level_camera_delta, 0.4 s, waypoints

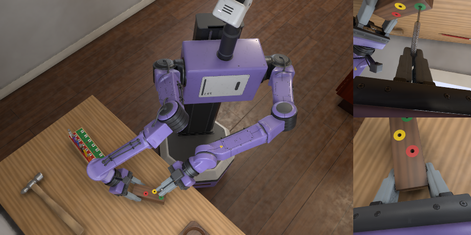R -74 1256 391, 69 70 -16, -22 0 -97, 49. L 13 1144 362, -73 52 -44, 52 0 -86, 9. Camera 1280, 5 86 51, 100 -6 0

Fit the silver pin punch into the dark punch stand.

R500500500501501500490 L500512500500500499491
